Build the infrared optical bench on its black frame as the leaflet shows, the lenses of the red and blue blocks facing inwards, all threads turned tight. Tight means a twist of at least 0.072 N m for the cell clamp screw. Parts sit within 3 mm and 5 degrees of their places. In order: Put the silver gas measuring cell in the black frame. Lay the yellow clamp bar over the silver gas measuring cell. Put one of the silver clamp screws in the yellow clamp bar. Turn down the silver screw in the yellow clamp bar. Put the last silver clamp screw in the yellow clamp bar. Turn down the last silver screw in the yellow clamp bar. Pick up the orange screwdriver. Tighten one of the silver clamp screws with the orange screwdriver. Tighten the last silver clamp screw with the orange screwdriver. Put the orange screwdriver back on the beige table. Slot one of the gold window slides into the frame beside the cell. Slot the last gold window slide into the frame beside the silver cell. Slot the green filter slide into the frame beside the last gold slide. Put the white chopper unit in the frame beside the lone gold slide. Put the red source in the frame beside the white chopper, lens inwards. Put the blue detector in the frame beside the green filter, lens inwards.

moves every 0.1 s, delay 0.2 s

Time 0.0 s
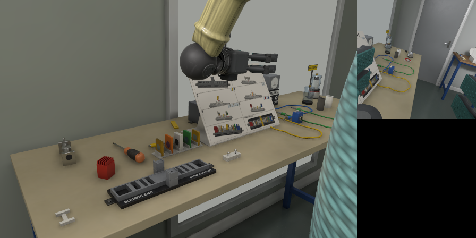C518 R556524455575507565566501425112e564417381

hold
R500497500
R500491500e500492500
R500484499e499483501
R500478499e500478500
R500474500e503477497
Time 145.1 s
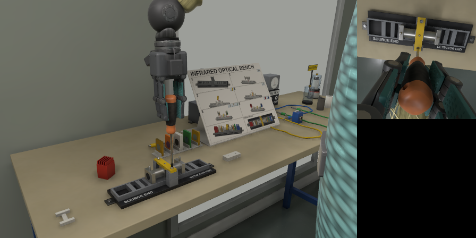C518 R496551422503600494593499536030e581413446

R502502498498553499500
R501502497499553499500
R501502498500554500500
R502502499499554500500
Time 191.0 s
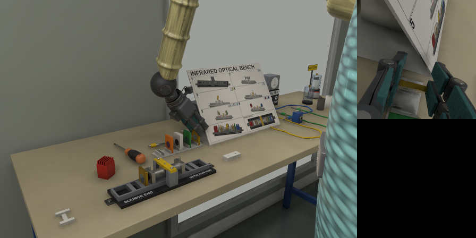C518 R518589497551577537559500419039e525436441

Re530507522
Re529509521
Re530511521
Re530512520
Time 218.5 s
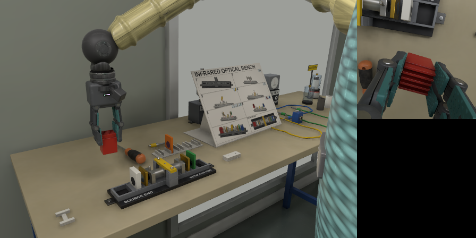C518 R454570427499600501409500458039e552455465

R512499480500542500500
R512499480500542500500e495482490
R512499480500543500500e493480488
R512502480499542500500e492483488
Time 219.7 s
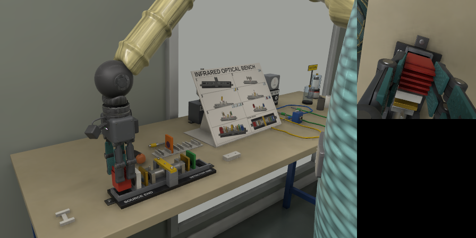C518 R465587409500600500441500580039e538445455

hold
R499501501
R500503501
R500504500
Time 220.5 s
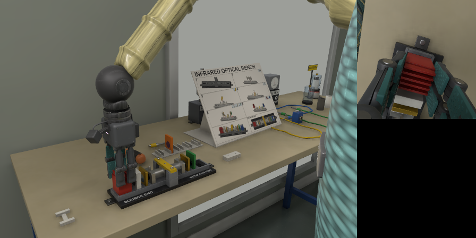C518 R465589409500600500440500580039e537447456

R500506500
hold
hold
R500500499500500500514
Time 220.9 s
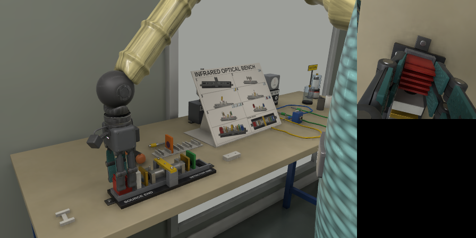C518 R465592409500600500440500580040e536449456

hold
hold
hold
R500497500
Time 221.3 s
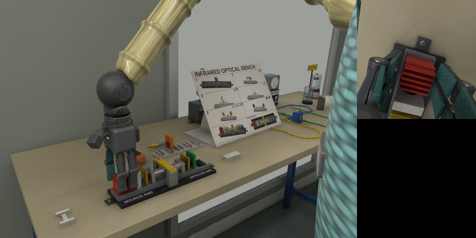C518 R465592409500600500440500580054e536449456

R499483500
R500468499
R501465499
R501471499
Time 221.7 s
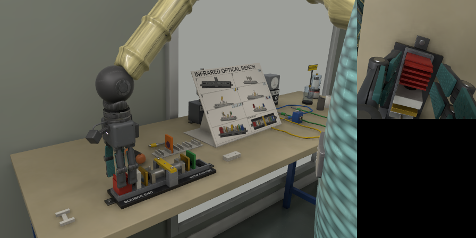C518 R465588409500600500440500580054e537447456

R500484499
hold
R499500500500500499500
hold
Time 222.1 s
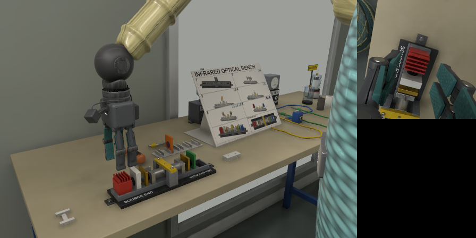C518 R465577409500600500440500580054e544441456

hold
hold
B500500493
B500500480
B500500466
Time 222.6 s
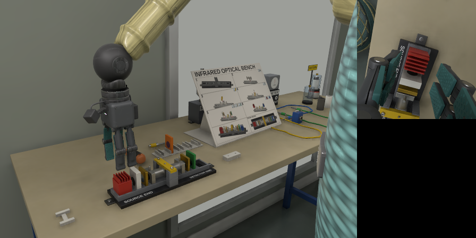C518 R465577409500600500440500580054e544441456

R503499501 B500500453
B500500442
B500500434
R500500500 B500500429
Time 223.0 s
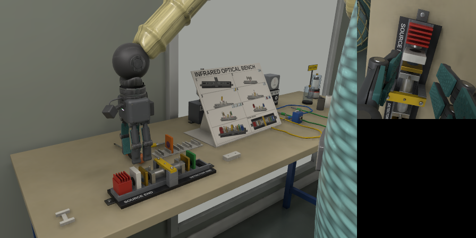C518 R477577420501600500448500586054e559441459

B500500427
B500500428
R500499499 B500500431
B500500439
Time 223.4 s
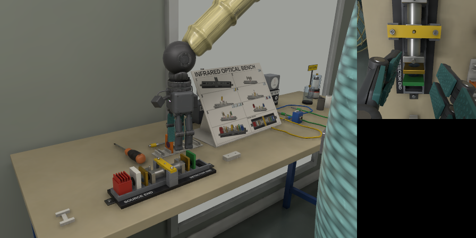C518 R506578440501600500467500595054e595442460

B500500449
R498500499 B500500461
B500500473
R498500499 B500500487
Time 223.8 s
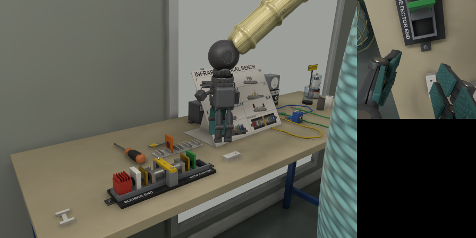C518 R535577452500600500486500599054e626442455

R497500499
hold
hold
hold
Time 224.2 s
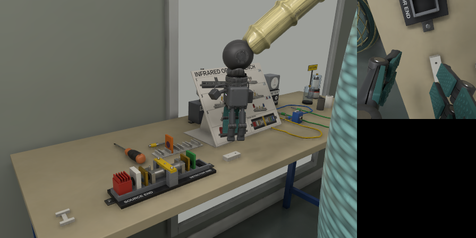C518 R543577454500600500491500600054e634441453

hold
R505488506501502501500
R512478514501504501500
R523483525502507502500
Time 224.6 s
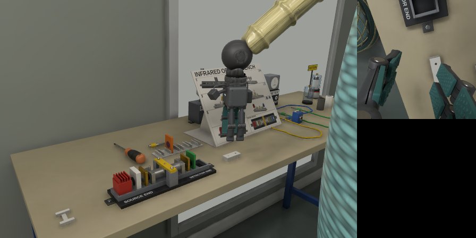C518 R542577454501600500491500600054e633441453

R532495535504509503500
R536502541504510503500
R535503540504510503500
R534502539504510504500
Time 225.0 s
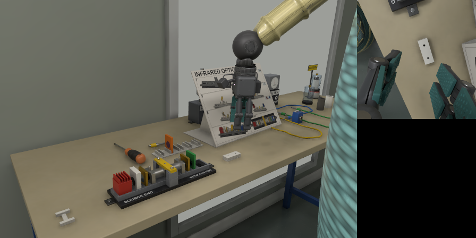C518 R552571464497600504501496600054e647440450

R535501539504511504500
R536502540504511504500
R534502540504510504500
R535503539503510504500
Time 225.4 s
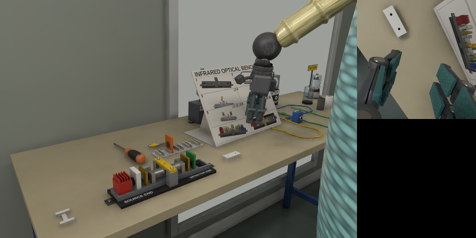C518 R567572482492599509517492598054e664445447

R534502539503510504500
R534501539504510504500
R534501539504511504500
R534502539503511505500
